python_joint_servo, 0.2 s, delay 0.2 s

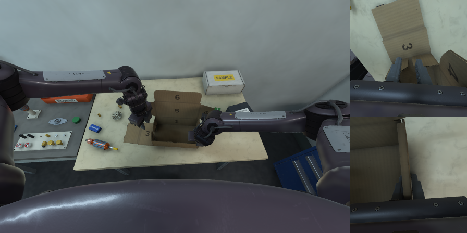R joints 65 36 -108 103 -49 -46 -30, 427 -119 800, 37 -2 -93, -7 -100 0, 12. L joints 87 35 -111 97 -67 -5 36, 458 149 891, 0 -1 -100, 90 -43 1, 28. Torso joints 805. Base. Head 0 58. Camera 123 1 1502, 53 0 -85, 0 -100 0
right.servo_j([1.133, 0.629, -1.891, 1.795, -0.852, -0.806, -0.522])
right.gripper.move(0.012)
left.servo_j([1.516, 0.606, -1.935, 1.693, -1.176, -0.096, 0.634])
left.gripper.move(0.028)
torso.move(0.805)
base.move(0.000, 0.000, 0.000)
head.move(0.000, 1.014)

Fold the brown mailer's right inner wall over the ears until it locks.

right.servo_j([1.126, 0.631, -1.921, 1.787, -0.793, -0.837, -0.555])
right.gripper.move(0.008)
left.servo_j([1.577, 0.751, -2.036, 1.732, -1.116, -0.068, 0.022])
left.gripper.move(0.000)
head.move(-0.002, 1.013)
